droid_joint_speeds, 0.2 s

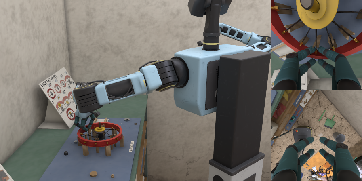R joints 112 88 -85 127 -72 111 -48, 332 -339 334, 0 0 -100, 1 -100 0, 13, tips 19 -14 131, 19 15 131, -19 15 131, -19 -14 131. L joints 58 67 -71 95 -106 65 141, 525 346 91, 26 -8 -96, -36 92 -18, 6, tips 18 11 130, 19 -11 130, -19 -11 129, -19 11 129. Torso joints 754. Base. Camera -688 904 683, 77 -56 -30, -59 -81 -2

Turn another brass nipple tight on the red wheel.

[0.00, 0.00, 0.00, 0.01, 0.01, 0.00, 0.01, 0.89, 0.000, 0.000, 0.000, 0.000, 0.000, 0.000, 0.000, 0.000, 0.000, 0.000, 0.000, 0.000, 0.39, -1.00, -0.57, -0.38, -1.08, 1.36, -0.15, 0.95, 0.000, -0.001, 0.005, 0.000, 0.015, 0.001, 0.000, -0.006, 0.004, 0.000, 0.003, 0.007, 0.000, 0.000, 0.000, 0.00]
